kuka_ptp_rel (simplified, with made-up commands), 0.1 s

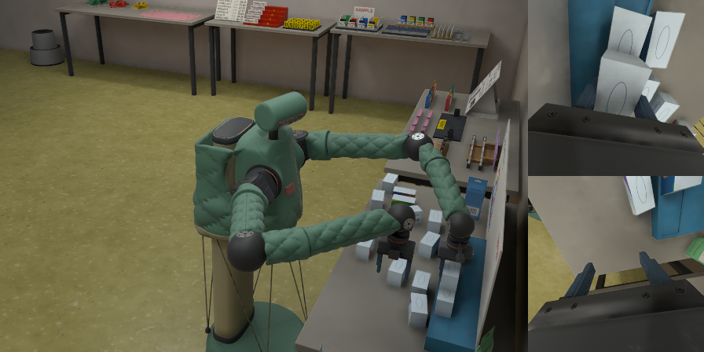R joints 122 69 -113 117 -77 92 -44, 655 -404 249, 0 0 -100, 100 0 0, 79. L joints 102 3 -103 74 -76 82 -22, 832 -214 158, 0 0 -100, -100 0 0, 54. Torso joints 602. Base. Camera 825 -1901 1334, -35 82 -46, 92 39 1

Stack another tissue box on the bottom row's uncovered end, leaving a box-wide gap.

L: GRIP(52.5)
